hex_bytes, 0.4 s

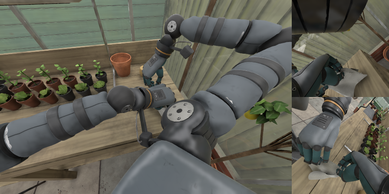R 46 308 326, 25 96 8, -91 26 -31, 0, tips 17 44 122, 21 59 125, 4 57 125, -12 52 121, -28 54 109. L 73 328 231, 14 91 39, -93 26 -28, 0, tips 17 -43 122, 20 -60 124, 4 -57 125, -12 -58 121, -28 -57 109. Camera 466, 0 77 64, 100 0 0

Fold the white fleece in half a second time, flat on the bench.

7BDA9088F7F47F381EFFF800800800800800800800800800800800800800800800812A818A97C680980EFFF800800800800800800800800800800800800800800800
